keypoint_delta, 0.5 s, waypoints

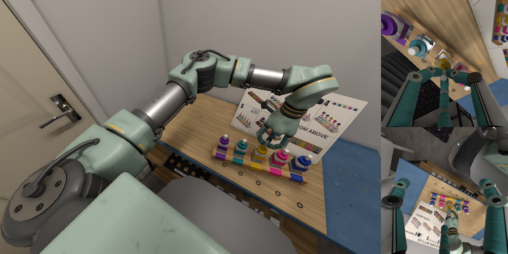R 327 120 2, 0 100 0, -84 0 54, 142, tips 0 -82 147, 71 41 147, -71 41 147. L 293 396 286, -1 100 0, 65 0 76, 8, tips 0 11 145, 12 -6 146, -9 -5 145. Base. Head 32 47. Camera 558, 0 73 68, 100 0 0

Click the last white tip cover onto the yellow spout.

R500500500i500500500 L498504499496499494507500506t501487493i480512486m516506491 B500500500
